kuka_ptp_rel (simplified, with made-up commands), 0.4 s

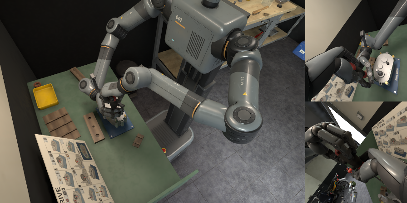R joints 34 41 -66 69 -15 65 145, 468 -9 1084, -69 73 2, 73 69 0, 4, tips 17 36 123, 24 57 125, 6 57 125, -14 57 121. L joints 74 56 -83 126 50 -50 50, 490 -32 1138, 0 0 -100, -66 75 0, 21, tips 19 -27 123, 25 -63 124, 6 -66 125, -14 -43 56. Torso joints 843. Base. Camera 698 392 1807, -42 -39 -82, -77 62 10

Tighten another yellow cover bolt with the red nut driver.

R: PTP_REL {A1 0.01, A2 -0.09, A3 -0.03, A4 -0.17, A5 0.01, A6 0.07, A7 -0.06}
R: GRIP(4.8)
L: PTP_REL {A1 1.76, A2 0.97, A3 -0.96, A4 -1.00, A5 6.25, A6 4.75, A7 -9.92}
L: GRIP(6.5)
L: SET_thumb({thumb_x -1.6, thumb_y -0.1, thumb_z 0.4})
